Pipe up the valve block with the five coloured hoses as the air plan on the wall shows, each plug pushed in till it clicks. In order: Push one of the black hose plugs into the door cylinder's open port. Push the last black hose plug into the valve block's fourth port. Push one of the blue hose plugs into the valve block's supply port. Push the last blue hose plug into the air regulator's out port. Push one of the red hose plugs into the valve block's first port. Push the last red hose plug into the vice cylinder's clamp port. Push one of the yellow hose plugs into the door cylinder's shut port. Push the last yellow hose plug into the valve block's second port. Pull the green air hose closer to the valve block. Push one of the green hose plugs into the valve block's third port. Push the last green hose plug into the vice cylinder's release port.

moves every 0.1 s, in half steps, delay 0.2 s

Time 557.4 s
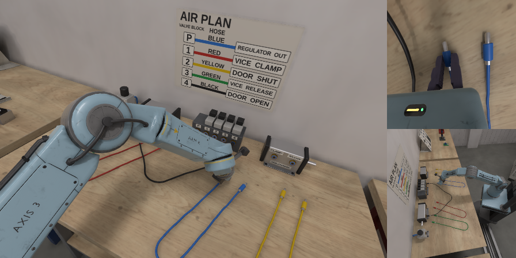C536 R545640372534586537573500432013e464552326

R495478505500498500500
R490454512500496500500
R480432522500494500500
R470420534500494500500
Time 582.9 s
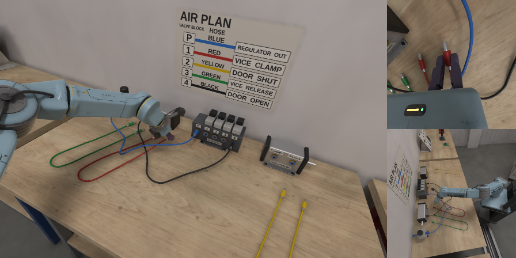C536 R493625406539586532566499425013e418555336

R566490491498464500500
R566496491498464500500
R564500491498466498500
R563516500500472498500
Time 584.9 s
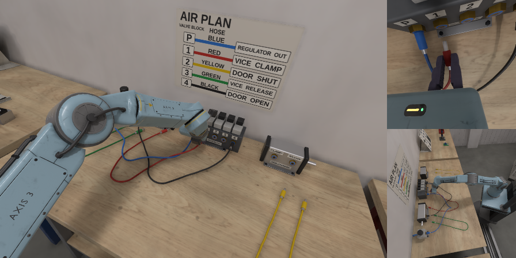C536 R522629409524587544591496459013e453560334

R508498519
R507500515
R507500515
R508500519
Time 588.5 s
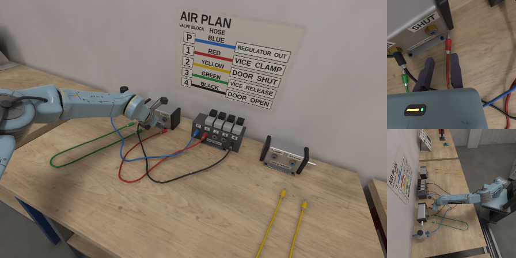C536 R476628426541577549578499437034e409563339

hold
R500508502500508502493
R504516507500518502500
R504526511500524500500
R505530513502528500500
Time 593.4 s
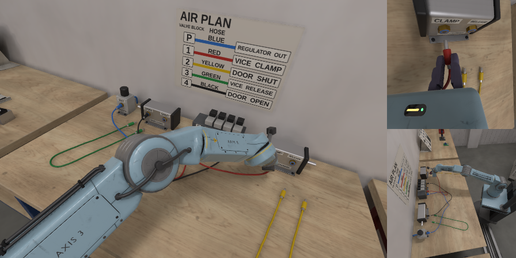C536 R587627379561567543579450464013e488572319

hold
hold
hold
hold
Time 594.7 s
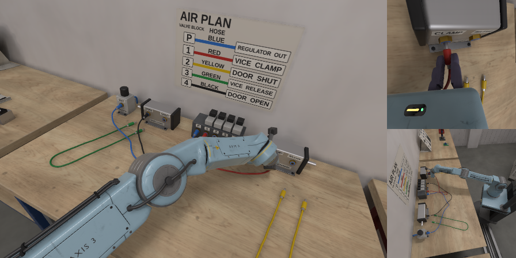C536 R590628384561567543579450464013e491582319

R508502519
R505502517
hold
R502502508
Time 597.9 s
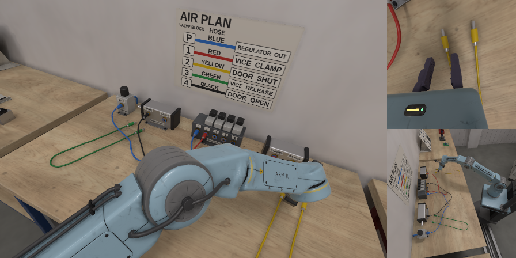C536 R590628348532584543580500440034e500560301

hold
R505518513500498502493
R509538527
R512546528500498500500
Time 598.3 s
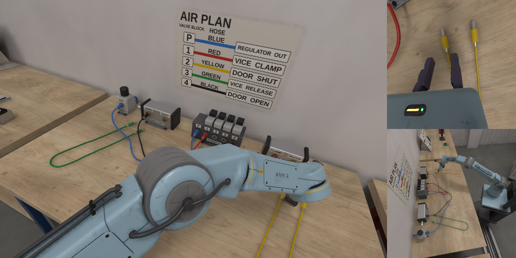C536 R590629350532584543581500441034e500562301

R511538522500498500500
R509534516
R509532515
R504516509
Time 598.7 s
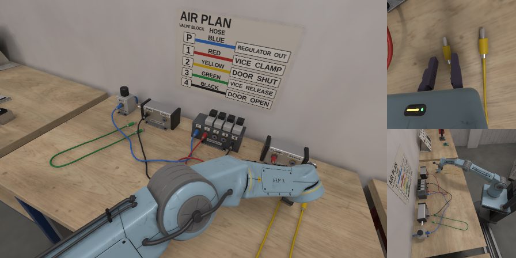C536 R592638355530585543581501442027e504574303

R499504504
hold
hold
hold
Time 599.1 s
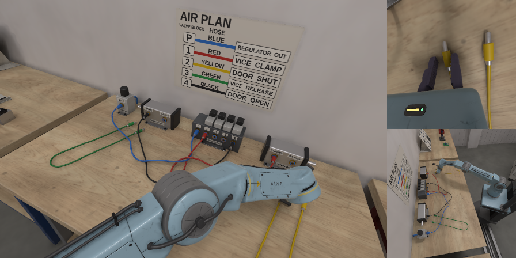C536 R592640356531585543581500442027e504576303

R500500500500500500473
hold
hold
hold
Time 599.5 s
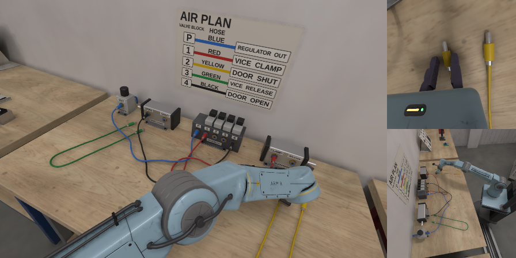C536 R592640356531585543581501442014e504576303

hold
hold
R496488503
R491466506500498500500
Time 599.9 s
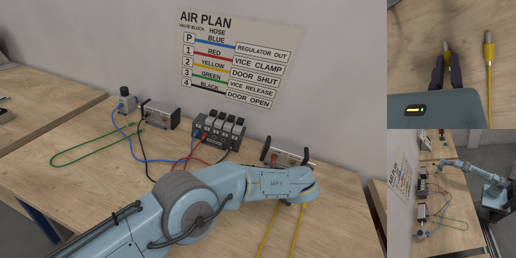C536 R592640356531585543581501442013e504576303

R480440514
R465422521500498500500
R445424533500496500500
R427444543500496502500
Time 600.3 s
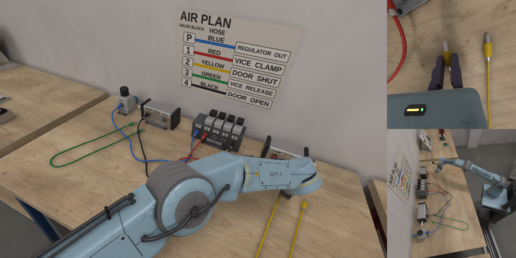C536 R588628359530585544582501443013e500567305

R414470552500496502500
R407486555500496502500
R403494556500496500500
R405498556500496500500
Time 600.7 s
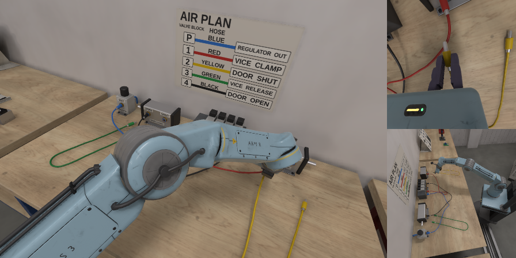C536 R570620370528585546584502446013e486554312

R403498556500494502500
R403498556
R405498556500496502500
R405498556500496500500
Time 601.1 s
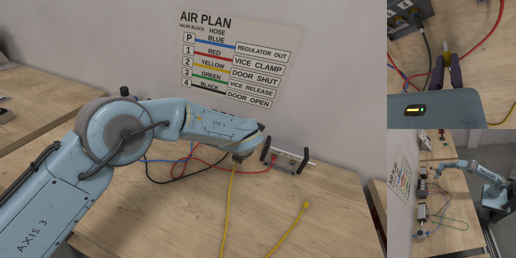C536 R549620382526585547586502448013e472547318

R405496556500496500500e442482518
R403496558500496502500e444486517
R405498556500494502500e441494520
R403498558e437498521
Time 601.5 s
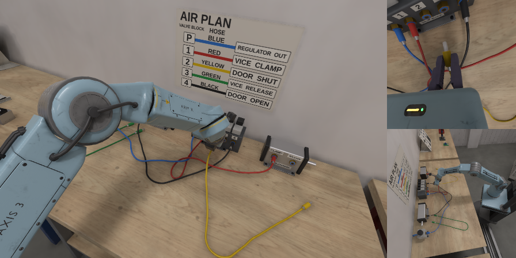C536 R528619394524585548587503451013e459543322

R405496556502496500500e439500520
R407496555502496502500
R403498558500496502500
R405498556500496500500
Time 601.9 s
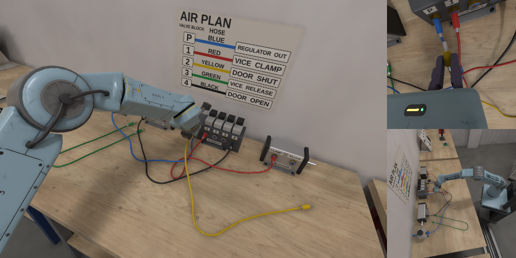C536 R507619406521584549589504454013e445543327

R403498556500494500500
R403502556
R416516558500496502500
R433538554
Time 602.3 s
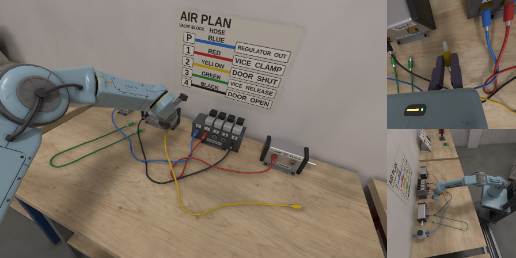C536 R486618419519585550590504457013e432547331

R460548545502498500500
R480546531
R493530516
R499514506
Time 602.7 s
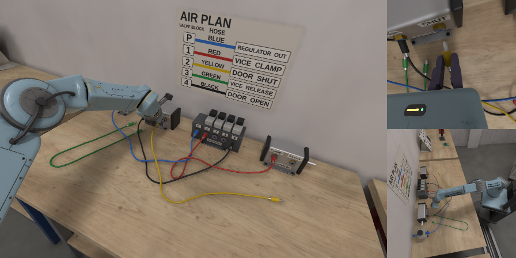C536 R476627428519584550591504459013e427557337

hold
hold
hold
hold
R504502509
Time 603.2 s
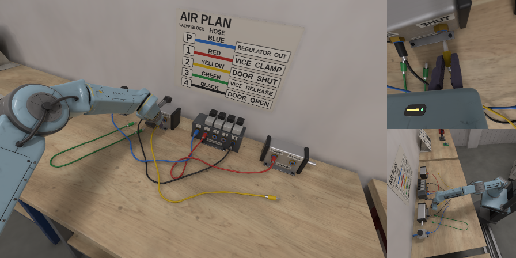C536 R476629429518584551591505459013e428558338

R506504519
R508504519
R505500513
R504500511
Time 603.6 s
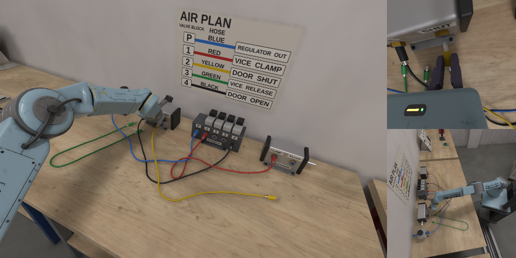C536 R477630432518584550591505459013e429562339

R505500513
R507500515
R507500517
R510500520
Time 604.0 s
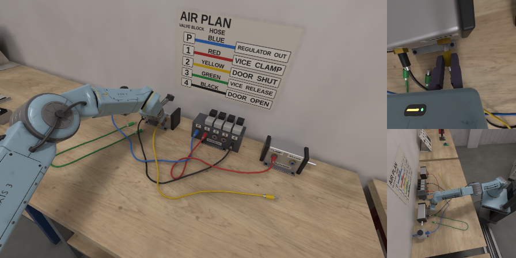C536 R478630435518585550591505459013e431565340

R510500518
R507500517502502500500
hold
R504500507
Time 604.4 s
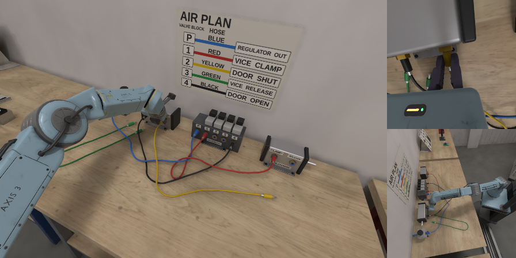C536 R479630437518585549591505459013e434569341

R500500502
R500500498
R499500494
hold
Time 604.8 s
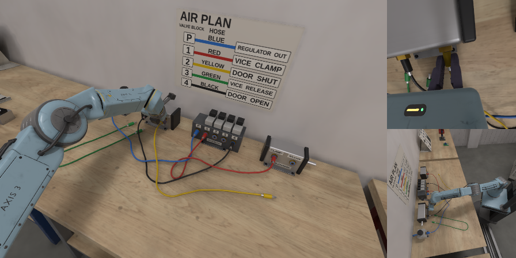C536 R479630437518585550591505459013e433568341

hold
R499500494498500500515
R501500494498500500509
hold
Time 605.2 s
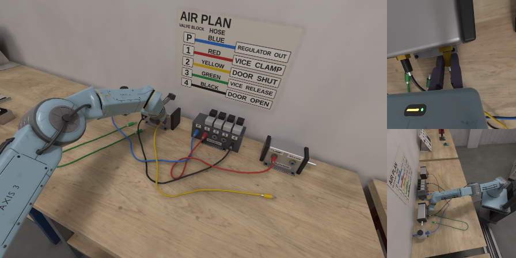C536 R479630436518584550591505459016e433567341

R500496498
R498478490
R496458478
R506446458500506500500
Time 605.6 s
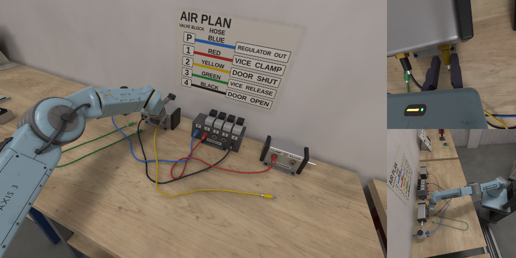C536 R479628435518585550591505459022e432565340

R525450440498516500512
R553470430498524500500
R577490426498532500500
R589502425498536500500
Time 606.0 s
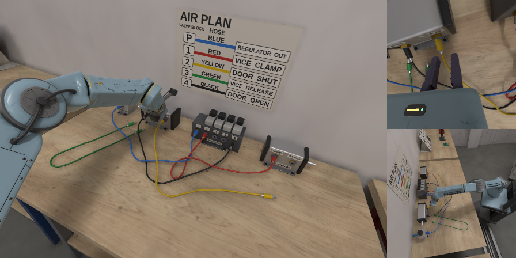C536 R484618423523585548586505449032e428552335

R589502425498536500500e519486492
R589502425498536498500e521490494
R587502426498536498500
R585502426498536500500
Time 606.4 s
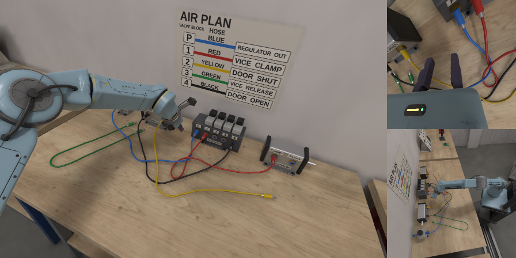C536 R504619407535585538569504428034e432548333

R587502426498536500500
R587502426498534500500
R587502426498534500500
R585500426498536498500
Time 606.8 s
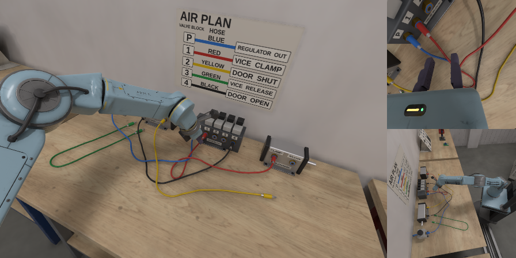C536 R523619390543586526548503412034e438549332

R585502424496536499500
R585502424498536500500
R585502426498534500500
R585504424498534500500
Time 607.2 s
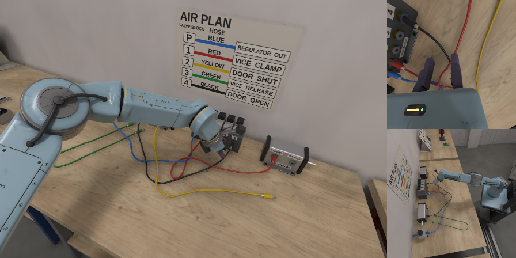C536 R542619374549587512522502402034e447553333

R583508426498534498500
R578520429498532498500
R569532439498528500500
R554532453500520500500
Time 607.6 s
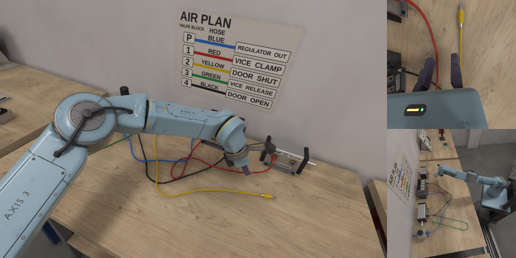C536 R560622358550587498497500400034e459560332

R535526469500512500500
R515514485500506498500
hold
R500500500500500500500
